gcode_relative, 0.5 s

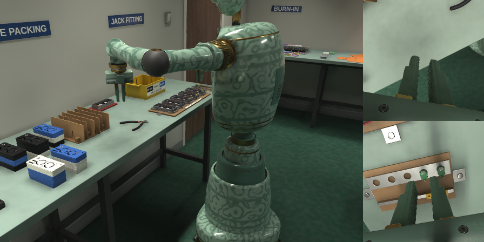R 464 -483 63, 0 -1 -100, 100 -4 0, 19. L 442 410 193, 1 0 -100, -72 -70 -1, 13. Base. Camera -357 1397 607, 42 -82 -38, -89 -46 0

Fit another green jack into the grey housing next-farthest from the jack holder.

T1 G91 G1 X0.6 Y-0.5 Z-15.8 A0.4 B-0.5 C0.0 S18.9
